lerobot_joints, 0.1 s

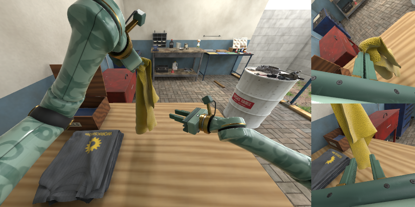R joints 46 51 -48 130 48 -45 42, 496 -86 1086, 67 69 -29, 71 -70 -1, 30. L joints 85 13 -40 108 85 -140 50, 566 75 1288, 83 -14 -54, -50 -59 -63, 2. Torso joints 344. Base. Head 0 36. Camera 152 0 1396, 81 0 -59, 0 -100 0
{"right_j1.pos": 46.5, "right_j2.pos": 50.5, "right_j3.pos": -48.5, "right_j4.pos": 130.4, "right_j5.pos": 48.4, "right_j6.pos": -45.4, "right_j7.pos": 42.1, "right_grip.pos": 28, "left_j1.pos": 85.3, "left_j2.pos": 13.3, "left_j3.pos": -40.1, "left_j4.pos": 108.1, "left_j5.pos": 85.5, "left_j6.pos": -139.7, "left_j7.pos": 49.9, "left_grip.pos": 2, "t1.pos": 344.0, "forward.pos": 0.0, "left.pos": 0.0, "turn_left.pos": 0.0, "pan.pos": 0.0, "tilt.pos": 36.1}

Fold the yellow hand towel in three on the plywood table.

{"right_j1.pos": 46.5, "right_j2.pos": 50.5, "right_j3.pos": -48.5, "right_j4.pos": 130.4, "right_j5.pos": 48.4, "right_j6.pos": -45.4, "right_j7.pos": 42.1, "right_grip.pos": 28, "left_j1.pos": 85.3, "left_j2.pos": 13.3, "left_j3.pos": -40.1, "left_j4.pos": 108.1, "left_j5.pos": 85.5, "left_j6.pos": -139.7, "left_j7.pos": 49.9, "left_grip.pos": 2, "t1.pos": 344.0, "forward.pos": 0.0, "left.pos": 0.0, "turn_left.pos": 0.0, "pan.pos": 0.0, "tilt.pos": 36.1}
